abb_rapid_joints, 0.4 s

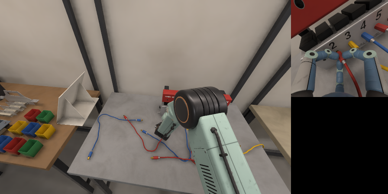R joints -22 49 108 -135 55 -51, 636 118 921, 88 -25 -39, -47 -49 -74, 12, tips 0 -11 130, 13 8 131, -13 9 131. Torso joints 305. Base. Camera 53 222 1565, 75 11 -66, 14 -99 0
MoveAbsJ [-22.3,49.3,108.4,-135.1,55.3,-51.2], vmax, fine, tool0;
g_MoveTo 12.0;
Set_thumb [0.0,-10.5,130.4];
Set_index [13.4,8.2,131.0];
Set_middle [-13.1,8.7,130.9];
Set_torso [304.7];
Set_base [0.0,0.0,0.0];

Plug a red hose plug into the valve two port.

MoveAbsJ [-21.9,50.3,107.2,-137.0,56.2,-50.1], vmax, fine, tool0;
g_MoveTo 0.1;
Set_thumb [0.0,-6.6,128.4];
Set_index [-6.6,0.2,114.0];
Set_middle [6.8,0.4,114.6];
